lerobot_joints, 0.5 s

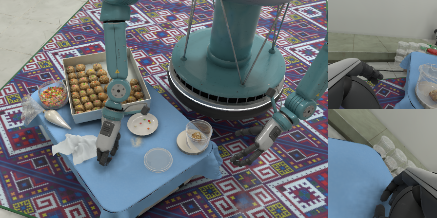R joints 51 17 -74 31 -34 -18 112, 562 -274 5, 2 -3 -100, 99 -12 3, 2, tips 18 34 106, 18 60 108, 6 43 74. L joints 29 15 -51 40 3 28 74, 428 92 37, 3 -75 -66, -100 -4 0, 95, tips 15 8 124, 21 -102 125, 4 -102 126. Torso joints 24. Camera 1102 39 851, -67 -18 -72, -28 96 2
{"right_j1.pos": 50.9, "right_j2.pos": 17.2, "right_j3.pos": -73.6, "right_j4.pos": 30.6, "right_j5.pos": -33.7, "right_j6.pos": -18.4, "right_j7.pos": 111.9, "right_grip.pos": 2, "right_thumb_x.pos": 17.8, "right_thumb_y.pos": 34.4, "right_thumb_z.pos": 106.3, "right_index_x.pos": 18.5, "right_index_y.pos": 59.7, "right_index_z.pos": 107.6, "right_middle_x.pos": 6.2, "right_middle_y.pos": 43.3, "right_middle_z.pos": 74.4, "left_j1.pos": 29.1, "left_j2.pos": 15.5, "left_j3.pos": -51.2, "left_j4.pos": 39.5, "left_j5.pos": 3.2, "left_j6.pos": 28.4, "left_j7.pos": 74.0, "left_grip.pos": 99, "left_thumb_x.pos": 14.6, "left_thumb_y.pos": 8.3, "left_thumb_z.pos": 124.1, "left_index_x.pos": 21.5, "left_index_y.pos": -102.1, "left_index_z.pos": 125.4, "left_middle_x.pos": 4.0, "left_middle_y.pos": -101.8, "left_middle_z.pos": 125.5, "t1.pos": 23.9}

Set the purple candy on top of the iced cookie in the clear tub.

{"right_j1.pos": 51.4, "right_j2.pos": 12.7, "right_j3.pos": -71.6, "right_j4.pos": 21.2, "right_j5.pos": -46.4, "right_j6.pos": -14.4, "right_j7.pos": 122.7, "right_grip.pos": 2, "right_thumb_x.pos": 18.0, "right_thumb_y.pos": 34.7, "right_thumb_z.pos": 107.1, "right_index_x.pos": 18.0, "right_index_y.pos": 59.1, "right_index_z.pos": 108.1, "right_middle_x.pos": 6.1, "right_middle_y.pos": 43.3, "right_middle_z.pos": 74.8, "left_j1.pos": 29.1, "left_j2.pos": 15.5, "left_j3.pos": -51.2, "left_j4.pos": 39.5, "left_j5.pos": 3.2, "left_j6.pos": 28.4, "left_j7.pos": 74.0, "left_grip.pos": 99, "left_thumb_x.pos": 14.6, "left_thumb_y.pos": 8.4, "left_thumb_z.pos": 124.6, "left_index_x.pos": 21.5, "left_index_y.pos": -102.2, "left_index_z.pos": 125.7, "left_middle_x.pos": 4.0, "left_middle_y.pos": -101.2, "left_middle_z.pos": 125.4, "t1.pos": 23.9}
